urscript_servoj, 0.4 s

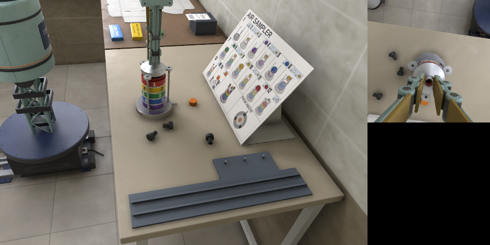R joints 48 38 100 0 42 -49, 549 -588 208, 0 0 -100, -1 100 0, 21. Torso joints 151. Base. Camera 430 -1359 632, 22 72 -66, 97 -23 7
servoj([0.8456, 0.6624, 1.7427, -0.0066, 0.7373, -0.8486])
rq_move(225)
set_torso([0.151])
set_base([0.000, 0.000, 0.0000])

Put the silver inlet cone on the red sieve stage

servoj([0.8452, 0.6734, 1.7473, -0.0066, 0.7202, -0.8481])
rq_move(240)
set_base([0.000, 0.000, -0.0001])
